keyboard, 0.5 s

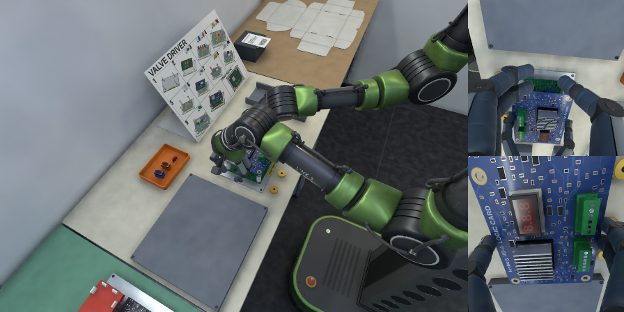R 32 712 546, -1 100 2, 88 2 -47, 123, tips 0 -71 145, 12 70 146, -12 69 146. L -38 654 416, 0 100 0, -88 0 47, 29, tips 0 23 146, 12 -23 147, -12 -23 147. Base. Camera 766, -4 81 58, 100 5 0

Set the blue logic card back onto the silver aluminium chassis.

R> a1 f1 w1 q1 j1 x15 thumb 0 -1 0 middle 0 -1 0 L> x1
